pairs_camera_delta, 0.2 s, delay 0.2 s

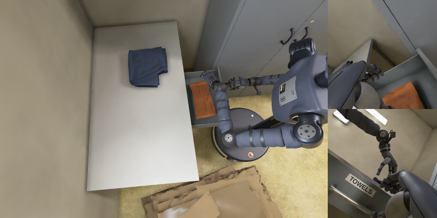R 508 -160 1398, -84 30 44, -51 -21 -83, 57, tips 15 11 125, 21 83 125, 4 83 126, -13 83 121, -28 85 109. L 316 -202 1320, -7 14 99, 26 96 -12, 75, tips 15 -2 125, 21 -93 126, 4 -92 126, -12 -92 122, -28 -94 107. Base. Camera 2025, -2 -33 -94

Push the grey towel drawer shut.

R: grip=-1 thumb thumb_x=+0 thumb_y=+0 thumb_z=+0 index index_x=+0 index_y=+0 index_z=+0 middle middle_x=+0 middle_y=+0 middle_z=+0 ring ring_x=+0 ring_y=+1 ring_z=+0 little little_x=+0 little_y=+0 little_z=+0 | L: position x=+4 y=+61 z=-49 rotation rx=-3.0 ry=+0.4 rz=-2.1 grip=+21 thumb thumb_x=+0 thumb_y=+15 thumb_z=-2 index index_x=+0 index_y=-13 index_z=-2 middle middle_x=+0 middle_y=-14 middle_z=-1 ring ring_x=+0 ring_y=-15 ring_z=+0 little little_x=+0 little_y=-10 little_z=-5
